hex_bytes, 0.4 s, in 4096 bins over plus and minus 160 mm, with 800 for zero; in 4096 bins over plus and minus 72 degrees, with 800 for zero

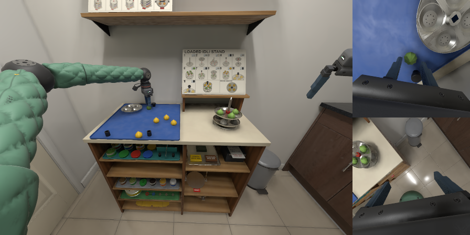R 469 116 322, 16 94 30, 88 0 -48, 110. L -213 347 826, 0 100 0, -52 0 85, 46. Base. Camera 397, 0 49 87, 100 0 0

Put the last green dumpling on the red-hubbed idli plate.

8037FC8038008008000007F17F293B80080081C95E800800800
